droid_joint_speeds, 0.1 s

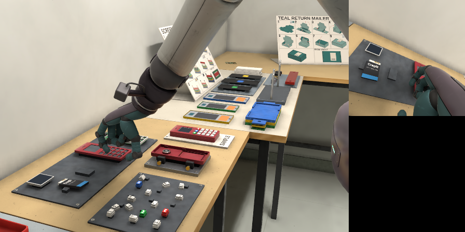R joints -45 59 -52 109 -61 -26 108, 584 40 40, 3 9 -100, 97 -25 1, 34, tips 15 13 110, 15 81 112, 6 43 74, -10 40 66, -22 39 59. Torso joints 684. Base. Camera 195 695 385, 35 -88 -31, -93 -37 1

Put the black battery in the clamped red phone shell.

[0.20, 0.17, 0.16, -0.57, -0.38, -0.42, 0.00, 0.64, 0.000, 0.000, 0.000, 0.000, 0.000, 0.000, 0.000, 0.000, 0.000, 0.000, 0.000, 0.000, 0.000, 0.000, 0.000, -0.004, 0.000, 0.000, 0.00]
